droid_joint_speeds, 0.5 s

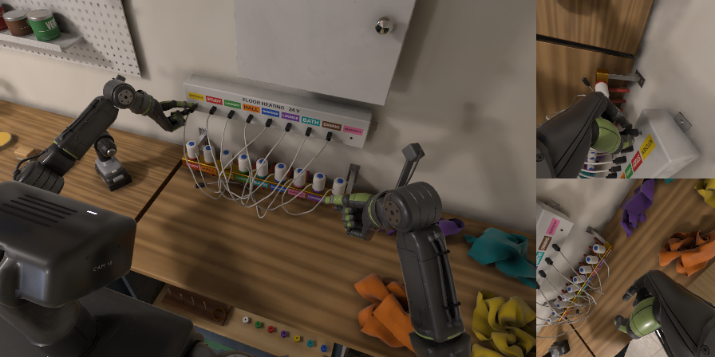R joints 60 67 -17 112 97 -101 127, 436 -279 309, 26 87 -43, 38 -50 -78, 16, tips 15 25 124, 15 69 125, 6 43 74, -10 40 66, -22 39 59. L joints 77 37 -51 67 79 -69 163, 715 221 241, 79 -60 -12, 8 -8 99, 2, tips 10 -31 125, 17 -52 126, 6 -45 63, -10 -43 56, -22 -42 51. Torso joints 427. Base. Camera -59 -299 875, 66 22 -72, 33 -94 1

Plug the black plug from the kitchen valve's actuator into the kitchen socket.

[0.00, 0.00, 0.00, 0.00, 0.00, 0.00, 0.00, 0.84, 0.000, 0.000, 0.000, 0.000, 0.000, 0.000, 0.000, 0.000, 0.000, 0.000, 0.000, 0.000, 0.000, 0.000, 0.000, 0.02, -0.03, 0.00, -0.03, -0.01, -0.01, 0.00, 1.00, 0.001, -0.018, -0.010, 0.002, 0.019, -0.012, 0.000, 0.000, 0.000, 0.000, 0.000, 0.000, 0.000, 0.000, 0.000, 0.000, 0.000, 0.000, 0.000]
